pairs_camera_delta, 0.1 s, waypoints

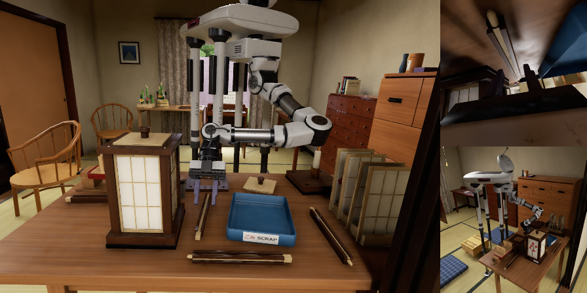R -45 163 698, -6 91 -41, 100 4 -7, 41. Base. Camera 386, 3 -96 -27

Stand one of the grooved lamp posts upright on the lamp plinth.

position x=+0 y=+21 z=+4 rotation rx=+0.2 ry=+0.5 rz=+0.3 | base forward=+0 left=+0 turn_left=+0.0
